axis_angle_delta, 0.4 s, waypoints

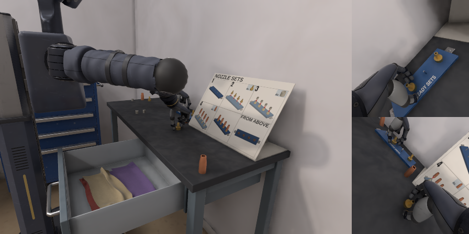R 514 -178 816, 0 0 -100, 98 20 0, 23, tips 15 20 125, 15 73 125, 7 44 74, -10 40 66, -22 40 59. L 697 55 827, 0 0 -100, -96 30 0, 38, tips 15 -19 125, 24 -72 126, 6 -72 125, -10 -40 62, -22 -40 56. Base. Camera 4 -938 1147, 52 80 -30, 84 -54 3

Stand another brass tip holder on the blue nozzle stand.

right position: 0.0 0.0 -0.2; rotation: 0.37 -0.84 0.39 0.1; gripper: 1.9; thumb: 0.0 0.6 0.0; index: 0.0 -0.3 0.1; middle: 0.0 0.0 0.1; ring: 0.0 0.0 0.0; little: 0.0 0.0 0.0
left position: 0.0 0.0 0.1; gripper: 3.7; thumb: 0.0 -0.3 0.0; index: 0.0 0.0 0.0; middle: 0.0 -0.1 0.0; ring: 0.0 0.0 0.5; little: 0.1 0.1 0.4
base: 0.0 0.0 0.0
